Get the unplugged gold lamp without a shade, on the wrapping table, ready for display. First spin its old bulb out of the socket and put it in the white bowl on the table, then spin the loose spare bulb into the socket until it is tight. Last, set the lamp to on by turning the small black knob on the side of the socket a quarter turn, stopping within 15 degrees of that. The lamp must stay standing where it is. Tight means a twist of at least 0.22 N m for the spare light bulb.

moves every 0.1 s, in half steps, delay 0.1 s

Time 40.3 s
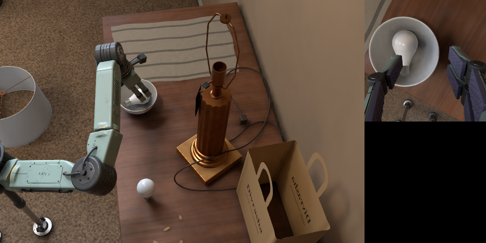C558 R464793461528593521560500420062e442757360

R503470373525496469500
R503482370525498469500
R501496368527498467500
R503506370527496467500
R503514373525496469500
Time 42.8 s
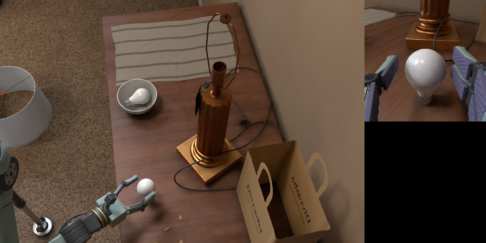C558 R470812378572521566567500426072e358858326

R507516507
R504508504
hold
R500500500
hold
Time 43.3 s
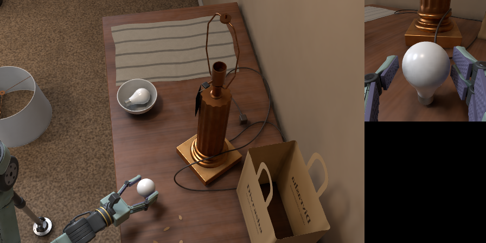C558 R472815380572521566567500426072e359860328

hold
hold
R500500500500500500477
hold
hold
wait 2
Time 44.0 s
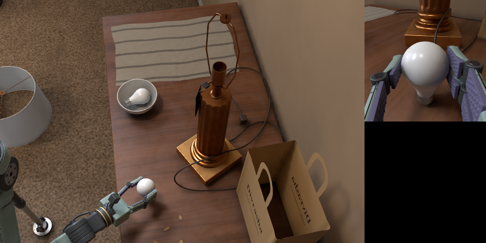C558 R472815380572521566567500426056e359860328

hold
R500500500500500500492
hold
hold
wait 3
R500482500
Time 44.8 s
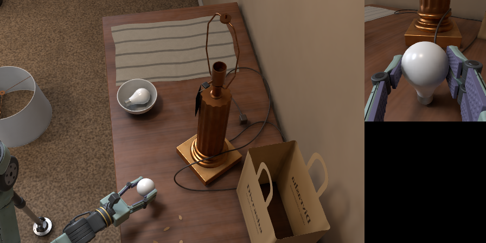C558 R472815380572521566567500426055e359860328

R501462501
R503436503
R504418504
R513398510501502499500
R524388518501504499500
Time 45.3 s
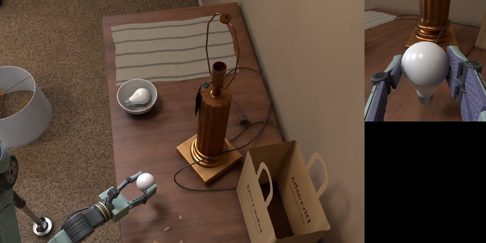C558 R472804380572522566567500426055e365851318

R533384524
R537382525501504499500
R537380528
R537380528500504497500
R538382527
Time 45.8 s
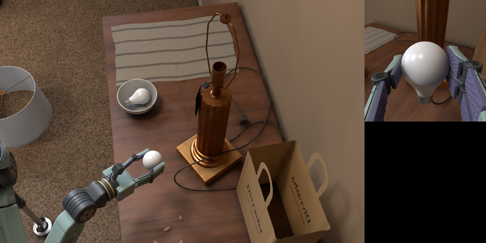C558 R480774386574522564565500424055e387824304

R537384525501504499500
R537386525
R537386525501504499500
R537386525501504499500
R535384527501504499500
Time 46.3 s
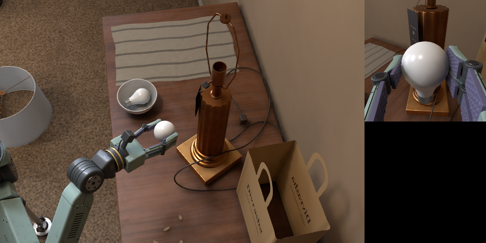C558 R490744393575522562564500423055e405795304

R535384527501504499500
R535386527500504497500
R535386524500504497500
R537384525501504499500
R537386525501506499500
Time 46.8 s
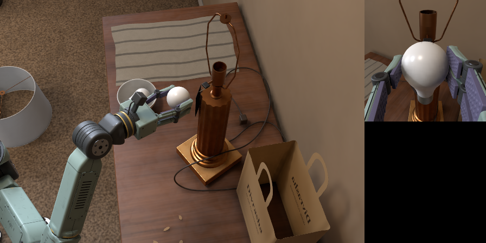C558 R499714400577522560562500421055e416768314

R535390527
R528406523
R521434513
R514464506
R506490503501502499500
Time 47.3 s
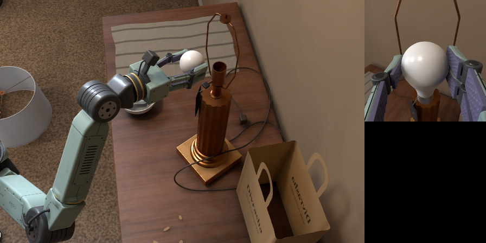C558 R507689406578522559560500420055e422748330

R501500499
hold
hold
hold
R513500510
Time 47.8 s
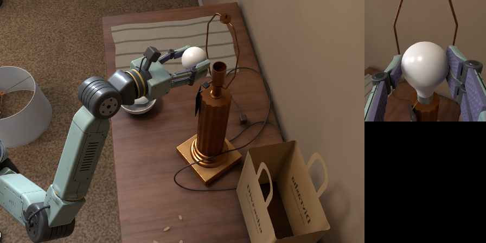C558 R508688406579521558559500420055e422747330

R525500520
R538502530
R542502531
R545500534
R544500535
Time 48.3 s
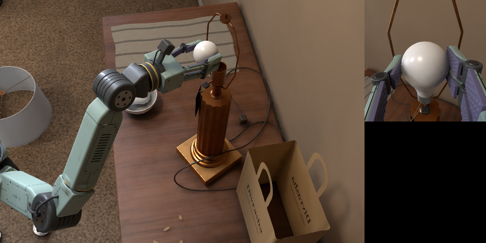C558 R516688412578521558560500420055e425745336

R538500530
R531500523
R523500514
R514500511
hold
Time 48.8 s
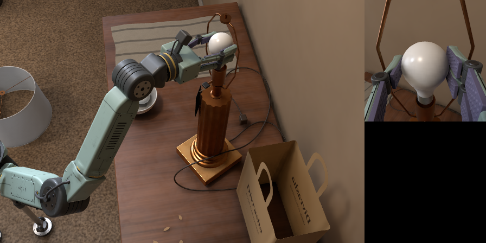C558 R524688418579521558559500420055e429743345

R503500503
hold
R500500500
hold
R499502499
R499508499
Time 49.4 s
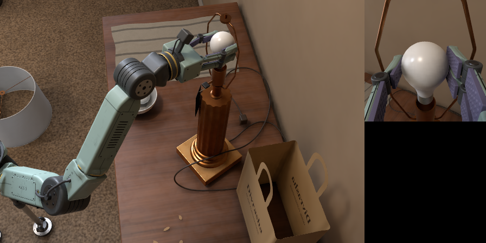C558 R525688418579521558559500419055e430743346

R500512500499490499500
R501516499499478499500
R501518499500466500500
R501518499501462501500
R501514499500460500500
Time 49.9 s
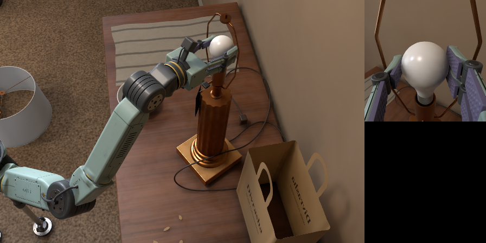C558 R525692418568521570572500431055e432748346

R503512500500464500500
R500510500500476500500
R499510501
hold
R500504500
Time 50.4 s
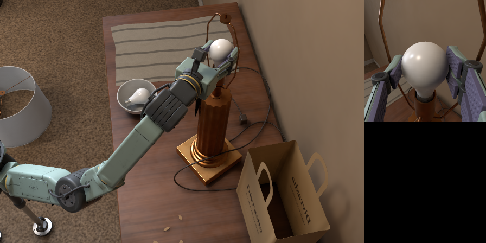C558 R525694418552521583585500447055e436750352

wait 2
R500504500497516500500
R499504501499536499500e487512456
R499504501500552500500
R500504503500558500500
R499506504497562500500e467460476
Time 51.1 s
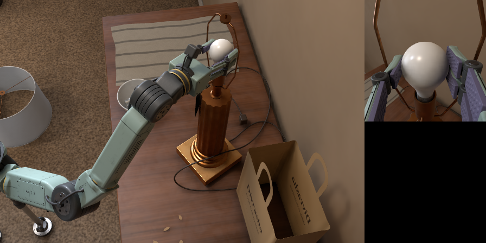C558 R525694418568520570572500430055e433751345

R499506504497564500500e487466510
R500506503499558501500e509482534
R500504503499546501500e517492542
R500504503499528501500
R501504501500506500510
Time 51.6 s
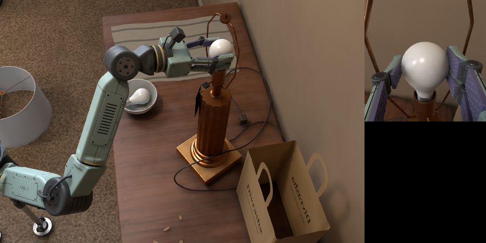C558 R524694418594520528529500404055e431745347

R501504501500474494507
R501502499504448487500
R501500496510430484500e530596470
R501500493513420482500
R503500497516422482500
